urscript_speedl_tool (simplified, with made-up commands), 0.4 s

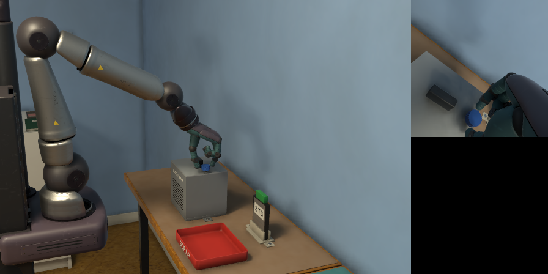R 6 484 1333, -1 100 0, 92 0 38, 18, tips 15 24 124, 15 70 125, 6 44 74, -10 40 66, -21 39 59. Camera 1493, 0 29 96, 100 -1 0

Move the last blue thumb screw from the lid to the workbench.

speedl(in_tool([0.001, 0.001, 0.000, -0.01, 0.00, 1.09]), a=5)
rq_move(206)
set_thumb([0.000, 0.000, 0.000])
set_index([0.000, 0.000, 0.000])
set_middle([0.000, 0.000, 0.000])
set_ring([0.000, 0.000, 0.000])
set_little([0.000, 0.000, 0.000])
